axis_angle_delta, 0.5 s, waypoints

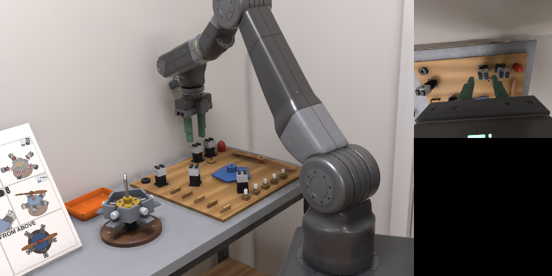R 514 -399 911, 0 0 -100, -41 -91 0, 40. Base. Camera -26 988 1424, 32 -89 -33, -94 -32 -6

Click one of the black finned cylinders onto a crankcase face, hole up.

position: 0.0 0.0 -3.4; rotation: 0.17 -0.42 -0.89 0.8; gripper: 0.0
base: 0.0 0.0 0.0
